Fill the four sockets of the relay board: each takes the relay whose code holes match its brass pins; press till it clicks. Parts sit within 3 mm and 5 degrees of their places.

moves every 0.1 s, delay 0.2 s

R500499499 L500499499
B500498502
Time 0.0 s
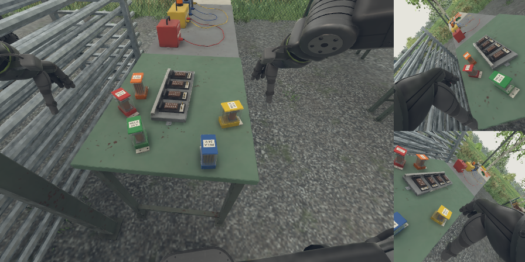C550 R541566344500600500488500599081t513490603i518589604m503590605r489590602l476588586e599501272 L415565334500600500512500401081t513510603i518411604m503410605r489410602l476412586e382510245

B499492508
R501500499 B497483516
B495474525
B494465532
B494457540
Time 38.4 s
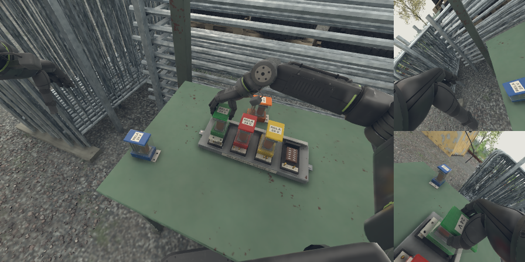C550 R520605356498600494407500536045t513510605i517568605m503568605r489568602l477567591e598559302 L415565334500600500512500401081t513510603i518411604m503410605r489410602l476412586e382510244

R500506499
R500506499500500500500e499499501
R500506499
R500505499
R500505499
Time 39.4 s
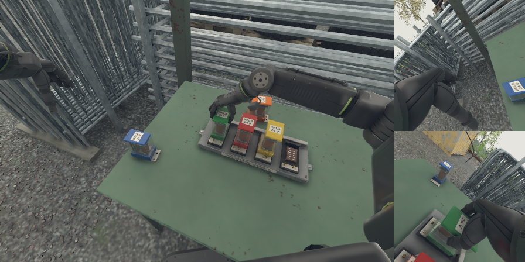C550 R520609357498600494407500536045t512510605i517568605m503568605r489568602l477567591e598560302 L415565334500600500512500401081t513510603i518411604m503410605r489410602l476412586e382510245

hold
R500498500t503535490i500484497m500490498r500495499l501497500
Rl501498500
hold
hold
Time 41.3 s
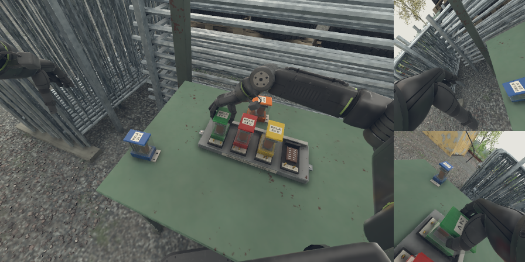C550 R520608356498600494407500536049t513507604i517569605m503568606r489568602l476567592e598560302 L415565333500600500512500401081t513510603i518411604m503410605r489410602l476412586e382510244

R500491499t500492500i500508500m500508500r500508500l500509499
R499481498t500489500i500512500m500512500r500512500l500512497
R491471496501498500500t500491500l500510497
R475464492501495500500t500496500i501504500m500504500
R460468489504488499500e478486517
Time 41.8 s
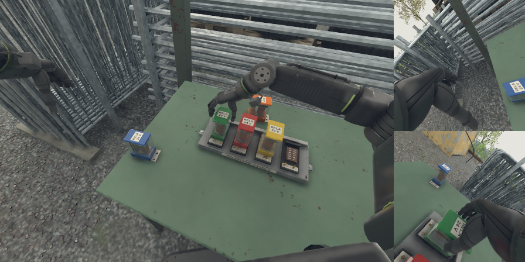C550 R520604356498600493407500536069t513498604i517580605m503580606r489579603l476579590e598559302 L415565334500600500512500401081t513510603i518411604m503410605r489410602l476412586e382510244

R450478486507477498500t500501500
R448490485511468498500
R449498485513462499500
R451503485513461501500
R453505485513461503500
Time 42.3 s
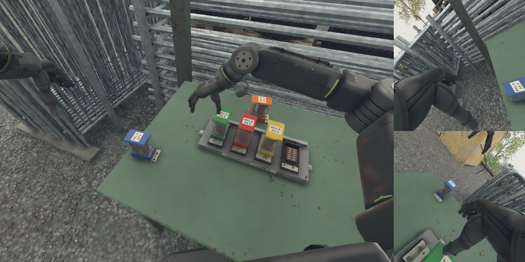C550 R505595353501600500401500514073t513497604i518582605m503582606r489582602l476582589e589555309 L415565334500600500512500401081t513510603i518411604m503410605r489410602l476412586e382510244

R453505485513461504500e459510515
R454506485512461505500e458510513
R454506486512461507500e457510511
R455506486511461508500
R455506487510461510500
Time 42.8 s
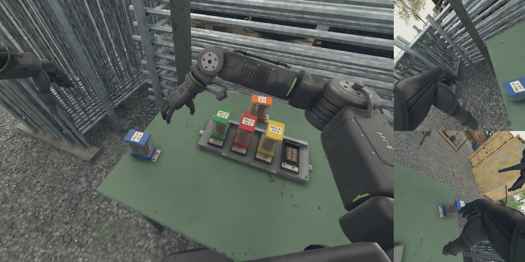C550 R483597347490598519412500453072t513497604i518582605m503581606r489582602l476582589e572559316 L415565334500600500512500401081t513510603i518411604m503410605r489410602l476412586e382510244

R455506487509461510500e450505505
R454507487508462511500e447495504
R451509487507463512500e442488501
R454513488505469510500e442490497
R461518490504480507500e450497495
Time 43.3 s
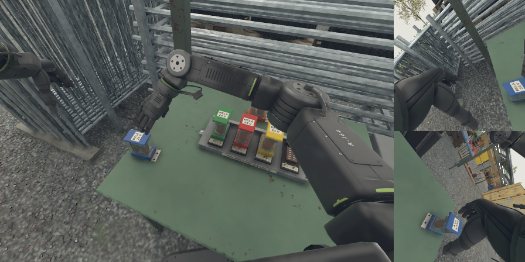C550 R462600342466592518451499413072t513497604i518582605m503581606r489582602l476582589e552562319 L415565334500600500512500401081t513510603i518411604m503410605r489410602l476412586e382510244

R474519493502490504500e466503494
R487518496
R496513497
R501508499
hold
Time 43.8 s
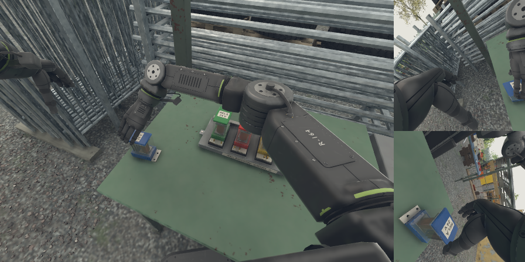C550 R449607339455588512473499404072t513497604i518582605m503581606r489582602l476582589e534561318 L416565334500600500512500401081t513510603i518411604m503410605r489410602l476412586e383510244

hold
hold
R501499498
hold
R501500499
R502506499
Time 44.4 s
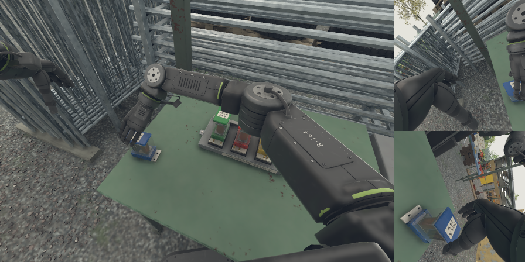C550 R448609339455588512473499404072t513497604i518582605m503581606r489582602l476582589e534562317 L415565334500600500512500401081t513510603i518411604m503410605r489410602l476412586e383510244

R502512499501499500500t500503500i500498500m501498500r500498500l500498501
R502518499t500505501m501500500r500497500
R501519499t500513501i500494501m500497500r500494500l500496502
R501518499t499504500i500496500m500496500r500497500l501488502
R501513498t499506499i500492499m500491499r500493500l501486502
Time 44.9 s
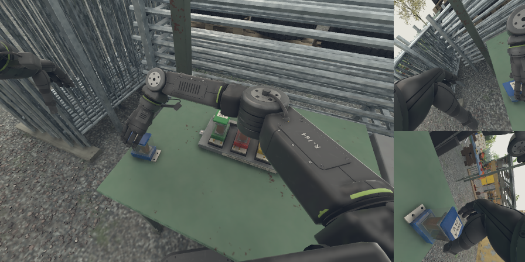C550 R449613339455588512474500403067t513500605i518580606m504581606r489580602l476581590e534564317 L415565334500600500512500401081t513510603i518411604m503410605r489410602l476412586e383510244

R502508498t500507499i500491499m500488499r500489500
Rt500509500i500489500m500488500r500489500l500495500
Rt500503500i500498500m500500501r500495500l500501500
Rt502516499i500493500m500499500
Rt503530493i499487498m500496498r501497499
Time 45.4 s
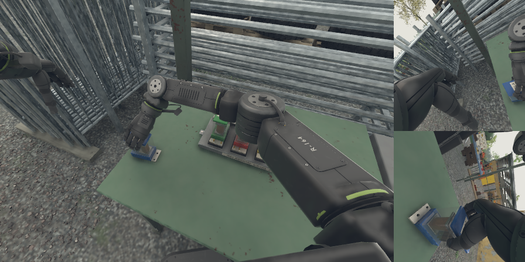C550 R449617339455588512474500403048t512508605i518569605m503569605r489569603l477566592e533567316 L416565334500600500512500401081t513510603i518411604m503410605r489410602l476412586e383510244

Rt504534491i499484497m500493498r501496499
R501493499t504535489i499480496m500490498r501495499
R501481498t504534490i500479496m500489498l499496500
R502463498500501500500
R505444498500502500500t501534490i500478496l500497500e511470506
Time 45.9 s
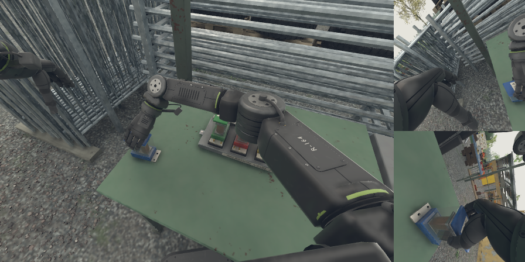C550 R449617339455588513474500403045t512512605i517569605m503570605r490570602l477568592e533567316 L416565334500600500512500401081t513510603i518411604m503410605r489410602l476412586e383510244

R515431496500506500500e525464509
R530428494500511500500e546459509
R547436491500517501500t499534489e568463505
R563450488500523501500e585470498
R574466486499526501500e593477488
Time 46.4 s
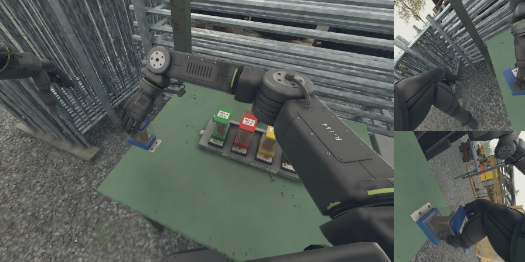C550 R454594338457588517466501406045t515512605i518569605m503569605r490569602l477564592e542556319 L416565334500600500512500401081t513510603i518411604m503410605r489410602l476412586e383510244

R580477484499528500500e593480478
R582484484499528500500e592483467
R582486484499529500500e587487458
R583488484499529500500e581492450
R583488484499529500500e575495442
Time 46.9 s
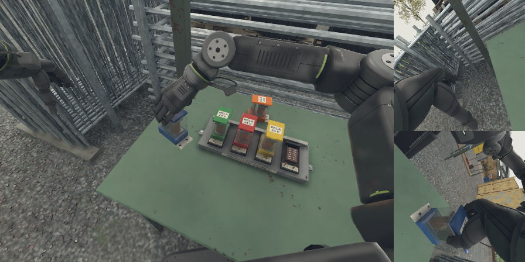C550 R484581333465588533433501426045t514511605i518569605m503569605r490569602l477564592e579544313 L415565334500600500512500401081t513510603i518411604m503410605r489410602l476412586e382510244

R583488485499529500500e569500435
R582488485499529500500e562505429
R581488485499529500500t499534489m501490498r500495500e553510425
R581488485499529499500
R581488486500529499500
